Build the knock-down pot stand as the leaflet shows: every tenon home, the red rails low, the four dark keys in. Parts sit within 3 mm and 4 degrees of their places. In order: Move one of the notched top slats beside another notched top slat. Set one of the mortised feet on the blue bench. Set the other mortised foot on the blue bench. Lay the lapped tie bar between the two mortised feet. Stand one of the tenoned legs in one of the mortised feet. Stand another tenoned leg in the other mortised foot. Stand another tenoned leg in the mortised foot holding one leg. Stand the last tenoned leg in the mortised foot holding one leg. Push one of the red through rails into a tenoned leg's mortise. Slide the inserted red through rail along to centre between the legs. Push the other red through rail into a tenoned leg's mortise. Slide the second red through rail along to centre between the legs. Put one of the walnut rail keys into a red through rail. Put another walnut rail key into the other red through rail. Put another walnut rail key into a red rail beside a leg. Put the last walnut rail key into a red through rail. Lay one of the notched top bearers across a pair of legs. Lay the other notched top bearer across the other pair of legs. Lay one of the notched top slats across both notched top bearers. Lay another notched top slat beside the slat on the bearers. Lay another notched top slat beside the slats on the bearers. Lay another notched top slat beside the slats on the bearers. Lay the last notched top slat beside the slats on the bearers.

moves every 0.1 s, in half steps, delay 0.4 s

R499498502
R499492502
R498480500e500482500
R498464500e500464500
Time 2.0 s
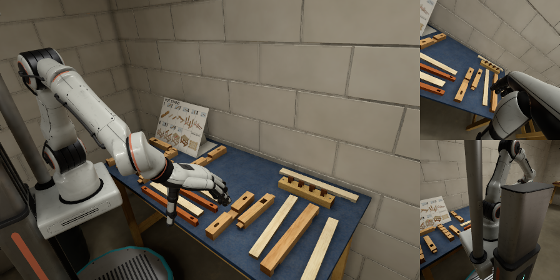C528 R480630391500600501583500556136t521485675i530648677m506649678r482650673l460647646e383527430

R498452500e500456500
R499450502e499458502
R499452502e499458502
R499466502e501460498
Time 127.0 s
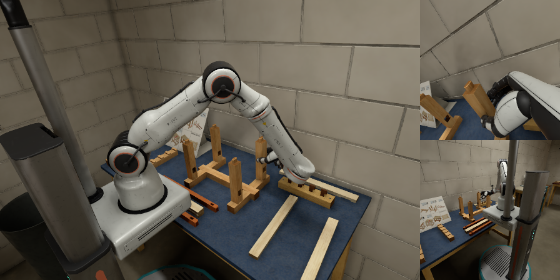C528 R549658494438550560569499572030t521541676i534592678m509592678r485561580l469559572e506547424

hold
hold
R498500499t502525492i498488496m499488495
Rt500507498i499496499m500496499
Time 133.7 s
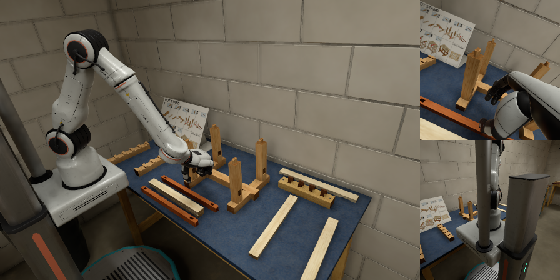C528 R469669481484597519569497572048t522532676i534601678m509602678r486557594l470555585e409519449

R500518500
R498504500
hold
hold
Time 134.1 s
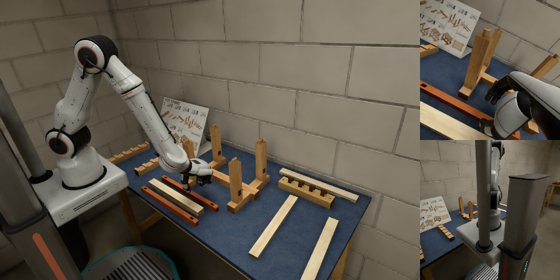C528 R467679478484598515568500573048t522532676i534601678m509602678r486557594l470555585e415523448

hold
hold
Rt500503501i500494500m500496501
hold
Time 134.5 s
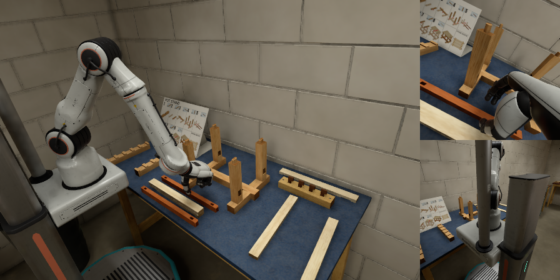C528 R468681478485598514568500573048t522532676i534601678m509602678r486557594l470555585e417525448

Rt500504500i500494500m500495500
Rt500505500i500496500m500495500
Rt500501500i500499500m500498500
Rt500509498i499495499m500495498r500500498l500501498
Rt499502500i499500500m500499500r500499500l501500500
Rt500505499i499497499m500497499r500500499
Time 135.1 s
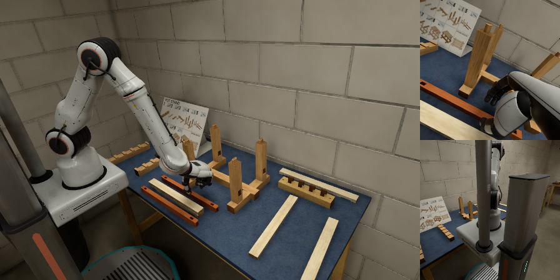C528 R468681478485598514568500573040t522535677i534595678m509597678r486557594l470555585e417525448

R496508501t501511497i499495498m500494498r500501496l500500497
R492524502t500499500i501501500m500501500r500500501l500500501
R492536502m500503501r500500502l500500501
R496536501
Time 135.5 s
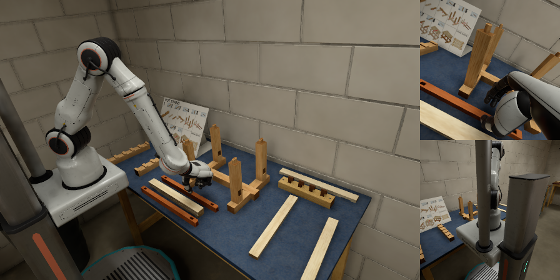C528 R468681478485598514568500573029t522541676i533591678m509592677r486557593l470556584e417525448

R498532500
R498524500
R498514499
R498506499
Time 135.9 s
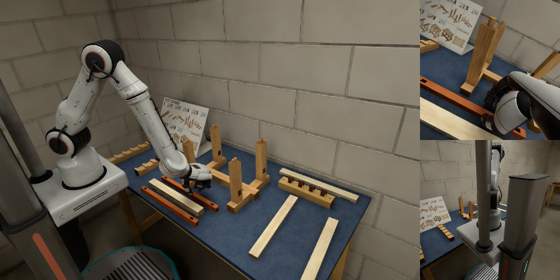C528 R467686479485598514568500573028t522543676i534591677m509592677r486557593l470555584e421528447

hold
hold
Rt500499501
R498498500t500504500i500496500m500495500
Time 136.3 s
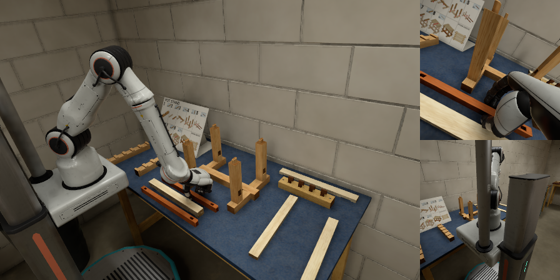C528 R466691479485598514568500573031t521540676i534592678m509593678r486557594l470555584e425532447

Rt500504500
Rt500505500i500496500m500495500
Rt500504500i500496500m500495500
Rt500503500i500496500m500495500
Rt500504500i500496500m500495500
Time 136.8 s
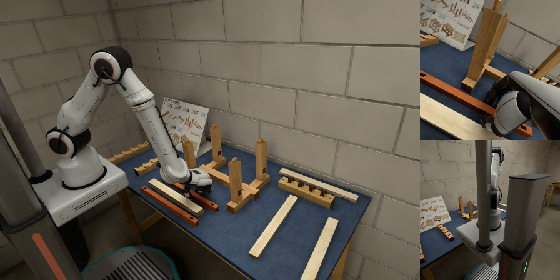C528 R466691479485598514568500573027t521542676i534590678m509591678r486557594l470555584e425532446

Rt500499500i500496500m500501500
Rt500501500i499500500m500499500
Rt501514496i498494498m500493497r500500498l501500498
Rt503528490i497488495m499486494r500500496l501500496
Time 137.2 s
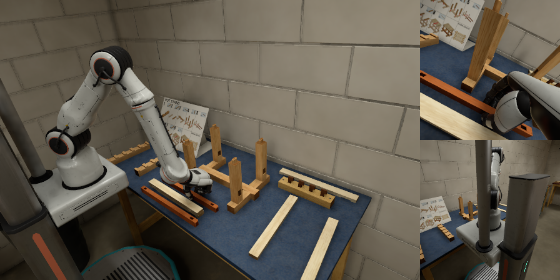C528 R466691479485598514568500573018t522546677i534586678m509585678r486557594l470555584e425532446

Rt504536485i497483493m499483491r500500496
Rm499483492r500500496l501501496
Ri498483494m499482492r500500496l501501496
Rt503534487r500501496
Rr500501496l500501497
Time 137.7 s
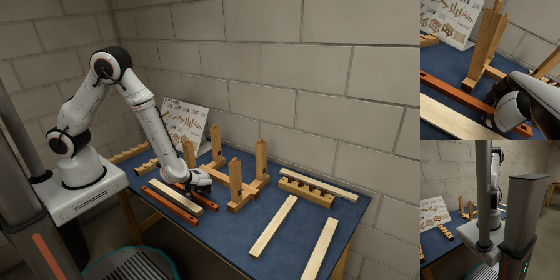C528 R466691479485598514568500573014t522549676i533584678m509584678r486557591l470555582e425532446

Rr500501496l500501497
hold
R498484500r499501496l500501497
R498460500
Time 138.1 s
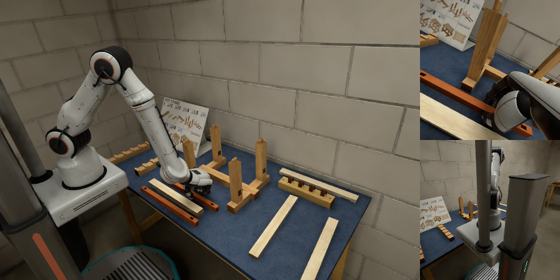C528 R466691479485598514568500573014t522549676i534584678m510584678r486557586l470557577e425532446

R500438500500500502500
R503428495499498506500r500502499l500501499
R506422492501498512500
R510420491501498514500
